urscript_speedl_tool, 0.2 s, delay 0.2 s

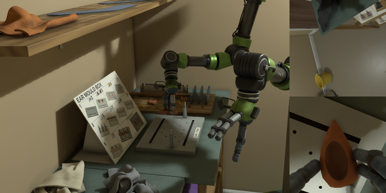R 87 610 1624, -11 99 -2, -18 0 98, 43, tips 0 -31 145, 12 28 146, -12 32 146. L 203 456 908, -52 69 -50, 50 72 48, 126, tips 0 75 145, 12 -74 147, -12 -74 147. Base. Camera 690, -2 31 95, 100 5 0

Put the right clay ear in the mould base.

speedl(in_tool([-0.044, -0.072, 0.020, -0.05, -0.10, 1.00]), a=5) # right
rq_move(198) # right
set_thumb([0.000, 0.000, 0.000]) # right
set_index([0.000, 0.000, 0.000]) # right
set_middle([0.000, 0.000, 0.000]) # right
speedl(in_tool([0.000, 0.000, 0.000, 0.00, 0.00, 0.00]), a=5) # left
rq_move(0) # left
set_thumb([0.000, 0.000, 0.000]) # left
set_index([0.000, 0.000, 0.000]) # left
set_middle([0.000, 0.000, 0.000]) # left
set_base([0.000, 0.000, 0.00])
